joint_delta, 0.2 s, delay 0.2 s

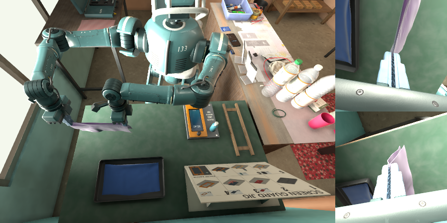R joints 105 61 -98 90 -84 89 105, 508 -354 170, 11 3 -99, -97 -23 -12, 2. L joints 100 -8 -89 71 -88 93 3, 449 -117 170, 12 3 -99, -96 -23 -13, 2. Torso joints 290. Base. Camera 692 115 798, -48 -8 -87, -23 97 4

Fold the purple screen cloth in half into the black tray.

R456402527451439354548498 L520590438551390450469498
